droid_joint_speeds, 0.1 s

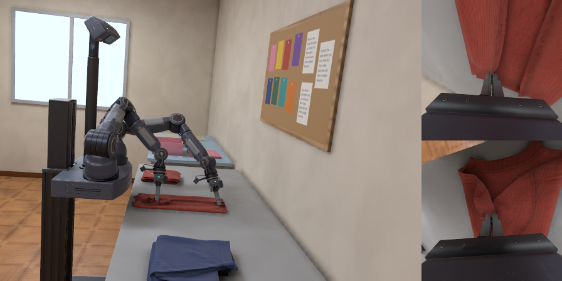R joints -83 87 -50 108 50 44 8, 317 -1 33, 0 -31 -95, 0 95 -31, 4. L joints 9 77 29 70 127 -25 -143, 638 -3 27, 31 -43 -85, 8 90 -42, 2. Torso joints 585. Base. Camera 371 -1739 642, 11 98 -16, 99 -9 10

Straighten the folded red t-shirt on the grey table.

[0.00, 0.00, -0.01, -0.01, -0.02, 0.03, 0.01, 0.91, 0.02, 0.03, 0.02, -0.03, 0.01, -0.02, -0.03, 0.84, 0.000, 0.000, 0.000, 0.00]
